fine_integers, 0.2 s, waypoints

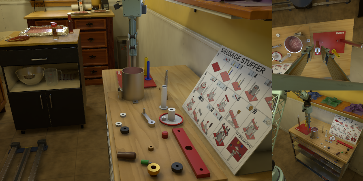R 831 221 1065, 0 0 -100, 24 97 0, 33. Base. Camera 656 -946 1378, 14 90 -41, 99 -16 -1
83063,22103,106545,-3786,-31178,-30,3292,0,0,0

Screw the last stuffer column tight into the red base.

83071,22082,106533,1818,-31349,-28,3296,5,-3,0
